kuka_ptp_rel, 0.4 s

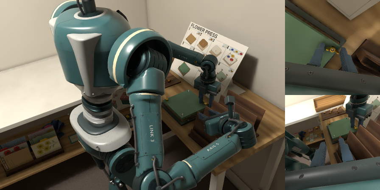R joints -39 34 33 120 -68 79 -83, 267 -278 184, 31 87 -38, 94 -33 1, 32. L joints 64 -15 -92 47 -112 77 77, 454 -127 50, 0 0 -100, 20 -98 0, 38. Torso joints 488. Base. Camera -291 -699 793, 45 66 -60, 79 -61 -9

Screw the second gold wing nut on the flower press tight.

R: PTP_REL {A1 0.03, A2 0.02, A3 -0.02, A4 -0.08, A5 0.03, A6 0.02, A7 -0.03}
L: PTP_REL {A1 -1.20, A2 -0.02, A3 2.42, A4 -0.02, A5 -2.66, A6 1.05, A7 36.85}
L: GRIP(0.0)
